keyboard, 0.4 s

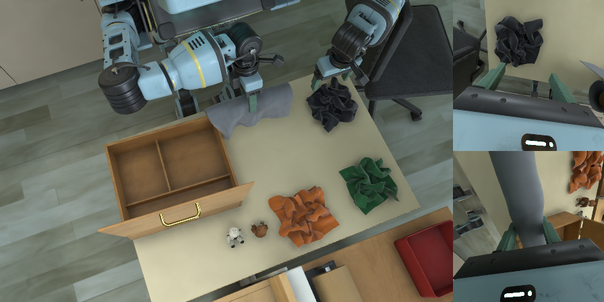R 73 1031 521, 10 95 -29, 33 -31 -89, 48. L 317 1059 602, 0 100 0, -94 1 -34, 90. Base. Camera 2017, 1 94 34, 100 -1 0

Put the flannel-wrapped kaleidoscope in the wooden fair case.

R> a49 r6 s39 i1 e1 x8
